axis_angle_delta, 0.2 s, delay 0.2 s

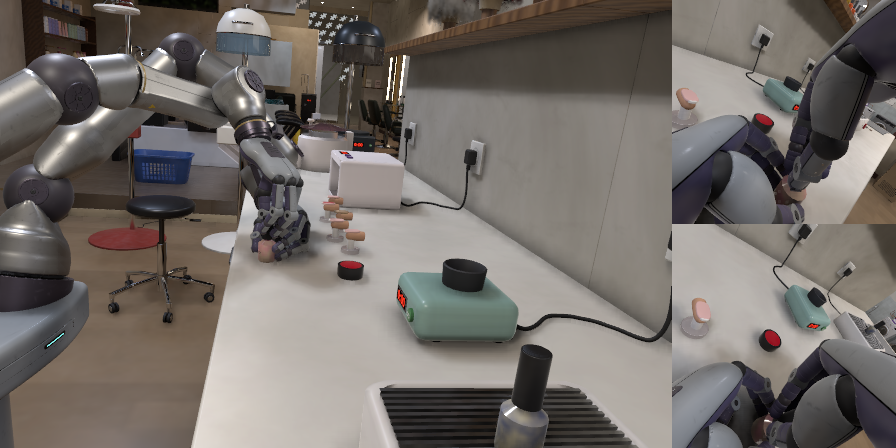R 455 226 60, -8 -9 -99, 85 -53 -1, 9, tips 16 36 137, 23 55 136, 5 68 138, -12 57 133. L 451 223 23, -14 -88 -44, -99 16 0, 24, tips 17 -30 136, 24 -69 138, 5 -71 137, -11 -28 71. Camera 679 -611 303, -13 96 -26, 98 16 8

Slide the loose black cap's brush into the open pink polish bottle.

right position: -0.4 -0.1 0.4; rotation: 0.10 -0.03 0.99 25.3; gripper: 3.4; thumb: 0.0 -1.0 0.0; index: 0.2 2.2 0.2; middle: 0.0 0.9 0.0; ring: -0.2 1.8 0.0
left position: 0.0 0.0 0.0; gripper: 0.9; thumb: 0.2 -1.7 -0.5; index: -0.1 1.2 -0.4; middle: 0.0 0.5 -0.2; ring: 0.0 0.0 0.1
